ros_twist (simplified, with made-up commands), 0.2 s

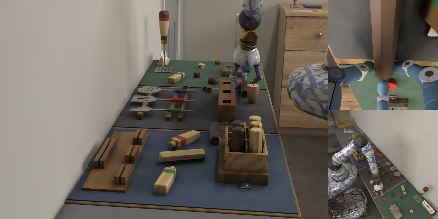R 339 -325 26, 0 -34 -94, 89 -43 16, 28, tips 0 -23 146, 20 13 147, -16 9 146. Base. Camera 411 1467 512, 11 -94 -32, -99 -12 0

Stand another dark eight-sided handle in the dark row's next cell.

twist: {linear: {x: -0.001, y: 0.003, z: 0.133}, angular: {x: 0.59, y: 0.03, z: 0.02}}
gripper: {position: 0.013}
thumb: {thumb_x: 0.000, thumb_y: 0.000, thumb_z: 0.000}
index: {index_x: 0.000, index_y: 0.000, index_z: 0.000}
middle: {middle_x: 0.000, middle_y: 0.000, middle_z: 0.000}
cmd_vel: {linear: {x: 0.000, y: 0.000}, angular: {z: 0.00}}
